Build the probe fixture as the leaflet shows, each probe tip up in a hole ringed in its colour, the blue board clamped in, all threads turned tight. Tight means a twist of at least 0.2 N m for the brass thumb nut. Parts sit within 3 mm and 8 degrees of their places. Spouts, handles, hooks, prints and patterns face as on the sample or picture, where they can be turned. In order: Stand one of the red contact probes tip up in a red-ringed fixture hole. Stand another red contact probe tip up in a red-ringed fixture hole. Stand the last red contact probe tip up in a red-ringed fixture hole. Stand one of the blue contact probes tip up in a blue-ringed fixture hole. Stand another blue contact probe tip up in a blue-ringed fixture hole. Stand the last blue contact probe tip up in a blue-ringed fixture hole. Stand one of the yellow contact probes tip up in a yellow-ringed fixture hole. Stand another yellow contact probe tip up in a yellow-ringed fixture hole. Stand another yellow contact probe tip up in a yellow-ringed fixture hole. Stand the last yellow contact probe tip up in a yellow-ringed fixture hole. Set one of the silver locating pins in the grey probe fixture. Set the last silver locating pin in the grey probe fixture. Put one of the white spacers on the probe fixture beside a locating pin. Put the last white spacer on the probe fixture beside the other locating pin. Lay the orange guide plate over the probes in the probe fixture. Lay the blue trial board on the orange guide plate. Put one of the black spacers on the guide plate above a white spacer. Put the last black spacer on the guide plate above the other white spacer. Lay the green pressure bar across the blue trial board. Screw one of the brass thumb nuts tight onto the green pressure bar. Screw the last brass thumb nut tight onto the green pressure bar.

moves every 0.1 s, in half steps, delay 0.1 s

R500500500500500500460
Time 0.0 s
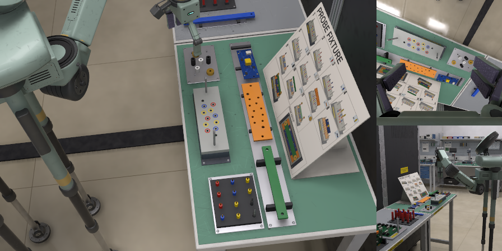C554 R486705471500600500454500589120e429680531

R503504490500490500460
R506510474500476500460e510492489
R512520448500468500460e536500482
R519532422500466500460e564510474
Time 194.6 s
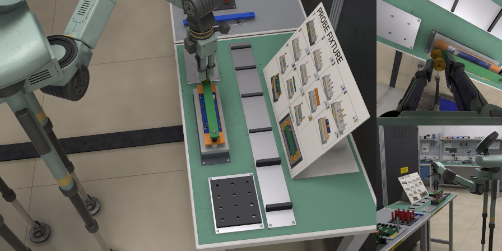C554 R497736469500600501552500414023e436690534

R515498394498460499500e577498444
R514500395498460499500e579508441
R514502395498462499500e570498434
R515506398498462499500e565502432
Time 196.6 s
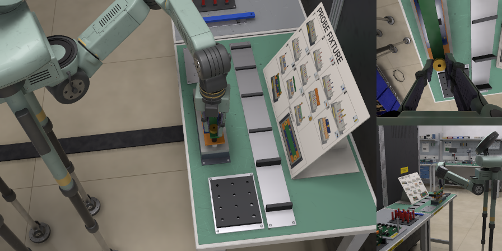C554 R503742425500600500599500489023e465688507

R502506501500546500500
R502502501500588500500e519540503
R502502501500608500500
R500502500500612500500
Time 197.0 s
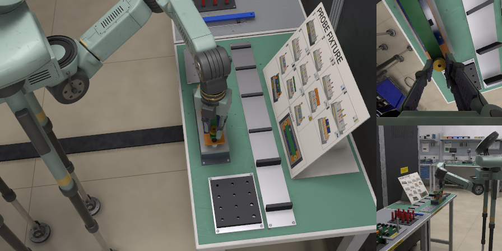C554 R503743425500600500590500457023e467693507

R500502500500614500500
R500502500500616500500
R500502500500616500500e509522500
R500502500500614500500e504512502
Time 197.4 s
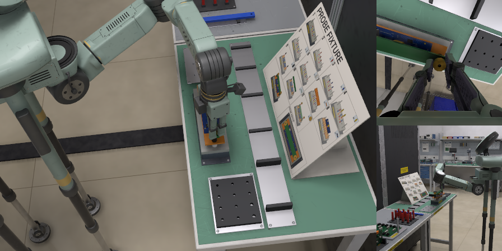C554 R503743425500600500528500404023e471701507

R500502500500614500500e504510502
R500502500500614500500e499500502
R500502500500614500500
R500502500500612500500e496496503
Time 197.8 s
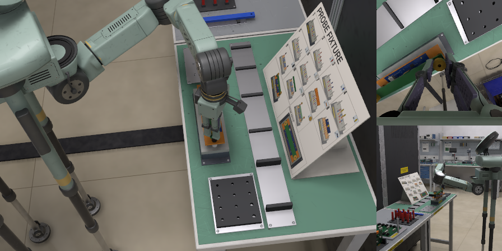C554 R503743425500600500447500415023e471702507

R500502500500612500500
R499502502500614500500e498498504
R499502502500614500500e498500504
R499502502500612500500e501506503
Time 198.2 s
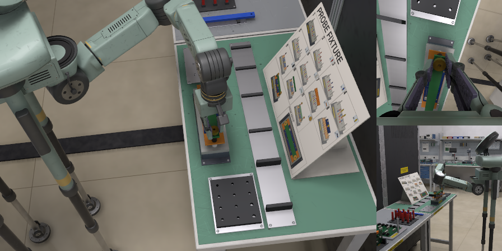C554 R503743425500600500402500482023e471702507

R499502502500610500500e497496501
R499502502500612500500
R499502502500614500500e497496501
R499502502500614500500
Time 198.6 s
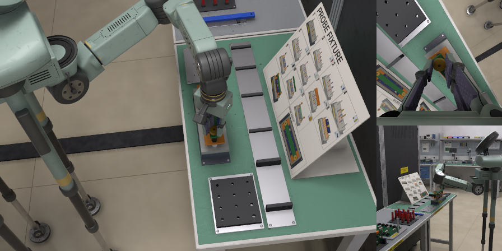C554 R503743425500600500420500561023e472702507

R499502502500612500500e499500502
R499502502500612500500e496494503
R499502502500612500500e499500502
R501502503500614500500e499500502
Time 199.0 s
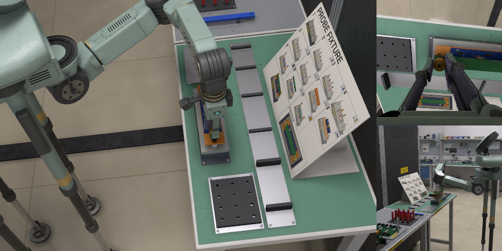C554 R503743425500600500492500600023e471702507

R501502503500612500500
R501502503500604500510
R501502503500566500507
R500502500
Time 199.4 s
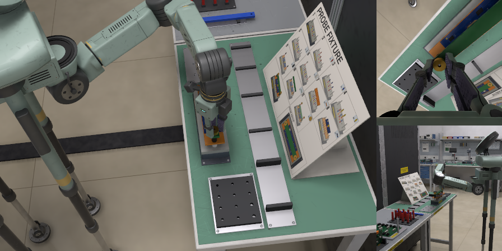C554 R503743425500600500568500574025e472705507

hold
R500500500500492500508
R500500500500454500500
R500498500500412500500
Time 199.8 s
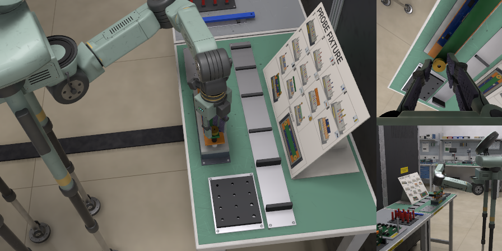C554 R503744425500600500574500568031e473706507

R500498500500392500500e483458503
R500500500500386500500
R500500500500388500500
R501498498500390500500
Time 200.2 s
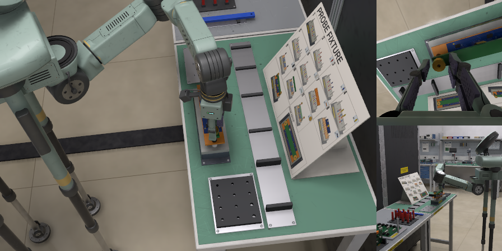C554 R503744425500600500509500600038e470698507

R500498500500388500500e493486501
R500498500498386499500e495492502
R500500500498388499500e501504503
R500500500500386500500e500498500
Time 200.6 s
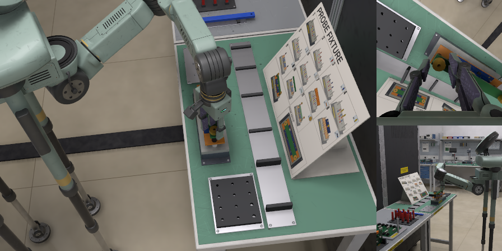C554 R503743425500600500433500574038e468693507

R500502500499388502500e503506499
R502500501500388500500e498498499
R502500501500388500500e502504501
R500498500500388500500e498494499
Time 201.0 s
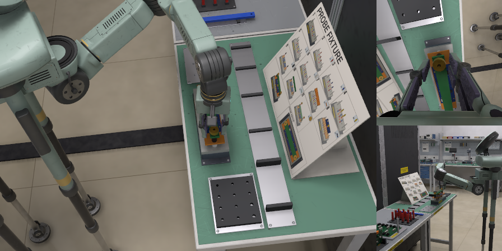C554 R503743425500600500400500499038e468694507

R500500500500390500500e498496499
R499500502500388500500e497496501
R500500500500388500500e500500500
R500498500500390500500e500498500
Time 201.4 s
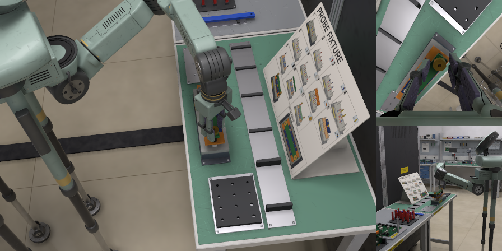C554 R503743425500600500434500424038e467693507

R500498500500388500500e500502500
R500500500500386500500e499500502
R500500500500388500500e504510502
R500500500500388500500e499500502
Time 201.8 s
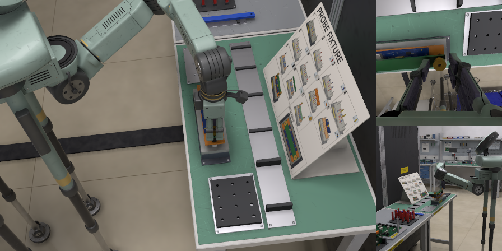C554 R503743425500600500511500401038e467693507

R500500500500388500500e497496501
R499498502500388500500e497494501
R498500499499388502500e496490500
R500500500499394502462e500500500
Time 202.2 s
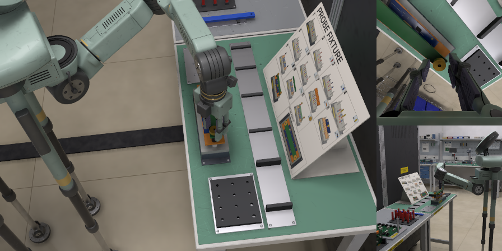C554 R503743425500600500581500441038e467693507

R500500500500432500500
R500502500
R500502500
R500502500500500500500
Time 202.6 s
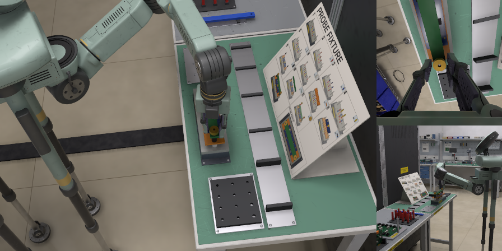C554 R503743425500600500599500489026e467692507

hold
hold
hold
hold
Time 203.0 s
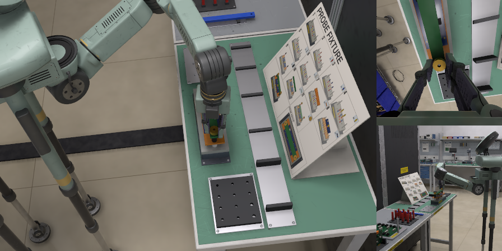C554 R503743425500600500599500489023e467692507

R500500500500546500500
R500500500500594500500e517540502
R500500500500614500500
R500500500500612500500
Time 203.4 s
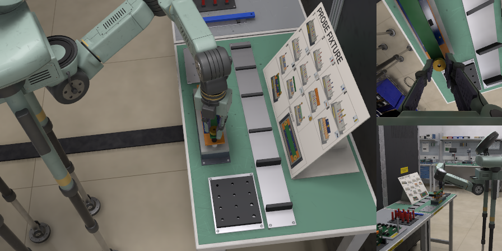C554 R503743425500600500590500457023e469696507

R500500500500614500500
R499500502500612500500e504508500
R499502502500612500500
R499502502500614500500e497494501
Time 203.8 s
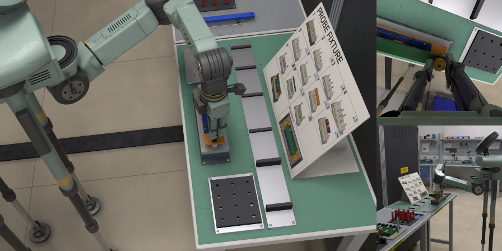C554 R503743425500600500529500404023e471702507

R499500502500612500500
R499500502500612500500e497496501
R499500502500612500500e497496501
R499500502500612500500e501506503
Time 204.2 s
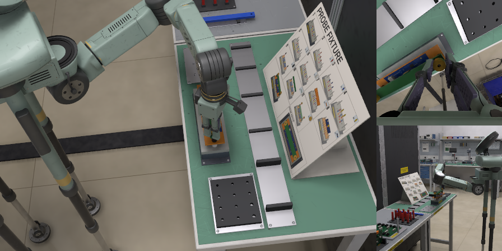C554 R503743425500600500448500415023e471702507

R499502502500612500500e499498502
R499502502500612500500
R499500502500612500500e497496501
R501500503500612500500e497498501
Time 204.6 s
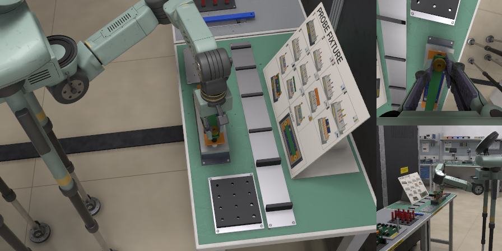C554 R503743425500600500402500482023e472703507

R499500502500612500500e497496501
R501500503500614500500e499498502
R501502503500614500500e502504501
R501502503501612498500e499500502
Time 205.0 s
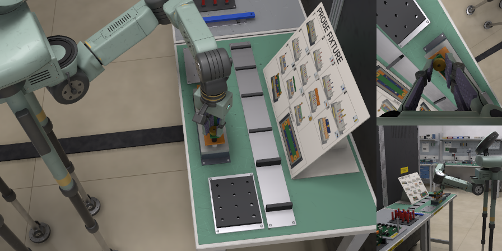C554 R503743425500600500421500561023e471702507

R501500503501614498500e500502500
R502500501500614500500e496494503
R502500501500610500500e499500502
R502500501500612500500e499498502
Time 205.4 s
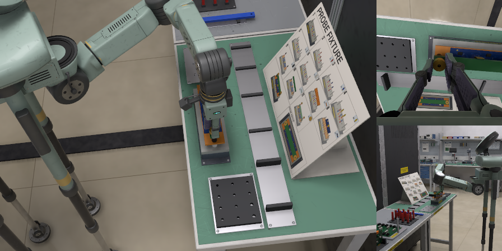C554 R503743425500600500492500600023e471702507

R502502501500614500500e499500502
R502502501498606499510
R502500501498568499507
hold
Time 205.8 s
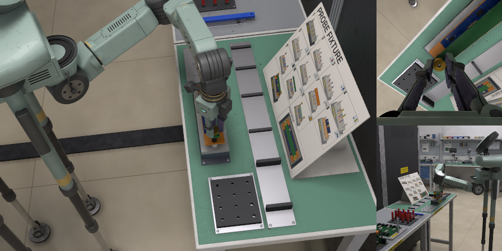C554 R503743425500600500567500574024e472703507

R498500499
R498500499500492500508
R500500500500454500500
R500500500502412501500
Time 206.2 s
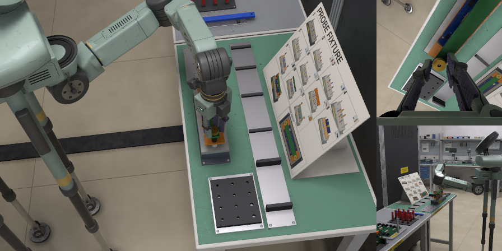C554 R503743425500600500574500568030e472704507

R500500500500390500500
R500500500500388500500
R500500500500386500500e480456499
R501498498500390500500e489476499
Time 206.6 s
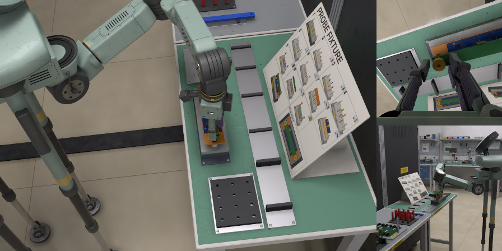C554 R503744425500600500509500600038e469697507

R500498500500386500500e496490500
R500500500500388500500e499500502
R500500500500388500500e499500502
R500500500500386500500e502504501
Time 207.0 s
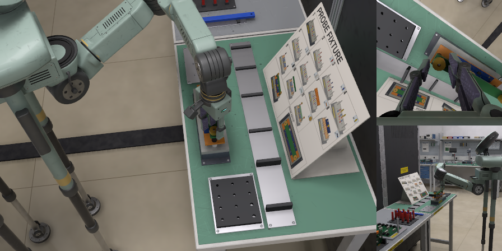C554 R503743425500600501433500574038e468693507

R502500501500388500500e499498502
R500500500500386500500e499502502
R500500500500388500500e499502502
R500500500500390500500e499502502
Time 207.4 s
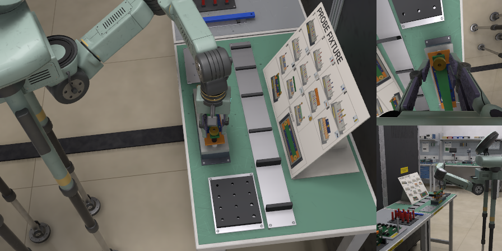C554 R503743425500600500400500498038e468693507

R500500500500388500500e499498502
R500500500500386500500e501504503
R500500500500388500500e499500502
R500500500500388500500e500500500
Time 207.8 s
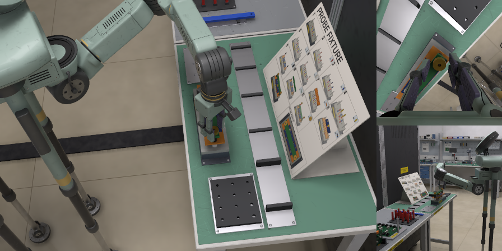C554 R503743425500600500434500425038e468694507

R500498500500386500500e497496501
R500500500500388500500e500502500
R499500502500388500500e499500502
R500500500500388500500e502502501
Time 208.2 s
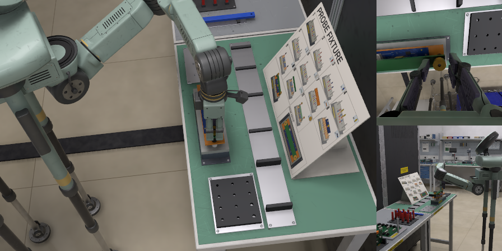C554 R503743425500600500511500401038e468694507

R500500500500388500500e500498500
R500500500500388500500e496492500
R500500500500388500500e498496499
R500500500500394500462
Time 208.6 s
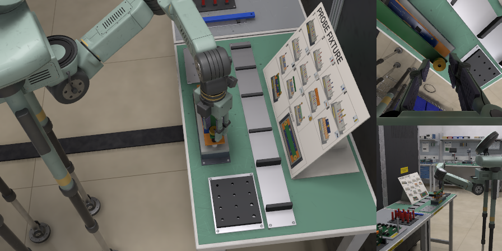C554 R503743425500600500581500441038e467693507

R500502500500432500500e494488499
hold
hold
hold
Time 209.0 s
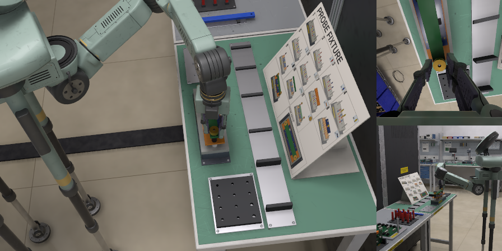C554 R503743425500600500599500489025e466691507

R500500500500546500500
R502500501500592500500
R502500501500612500500
R502500501500614500500e520544501
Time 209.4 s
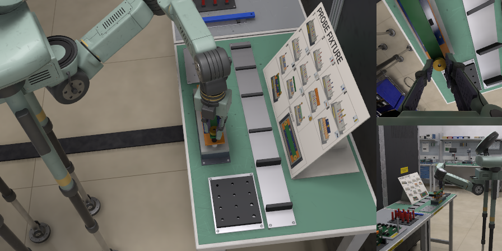C554 R503743425500600500591500457023e468694507

R502500501500612500500
R502500501500614500500e509522500
R502500501500612500500e502508501
R502500501500612500500e502506501
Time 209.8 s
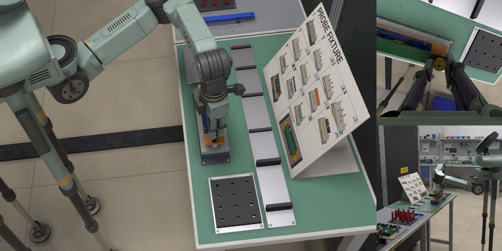C554 R503743425500600500528500404023e471702507

R500500500500612500500e497496501
R500500500500614500500
R500500500500614500500e497496501
R500500500500614500500
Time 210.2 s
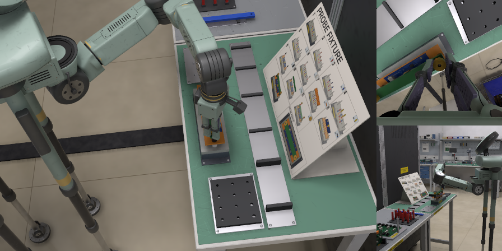C554 R503744425500600500448500415023e472703507

R500500500498614499500e499498502
R500500500500614500500e498498504
R500500500500612500500e500500500
R500500500500612500500e497496501
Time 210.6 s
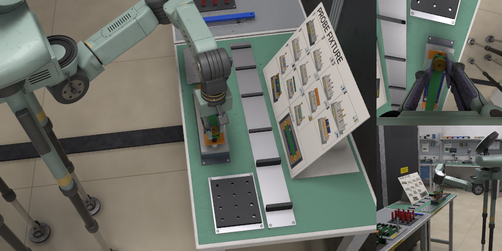C554 R503744425500600500402500482023e471702507

R500500500500612500500
R500500500500614500500e497494501
R499500502500614500500
R499500502500610500500e499498502
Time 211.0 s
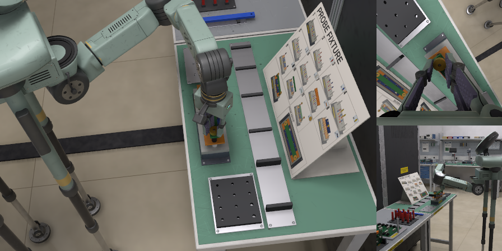C554 R503744425500600500421500562023e471702507

R499500502500612500500e499498502
R499500502500614500500e500502500
R499500502500614500500e497496501
R499500502500614500500
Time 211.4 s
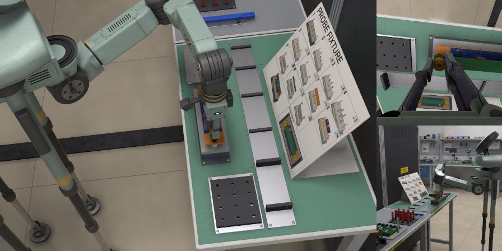C554 R503744425500600500491500600023e471702507

R499500502500614500500e498498504
R499500502500608500510e498500504
R499500502500568500507
hold
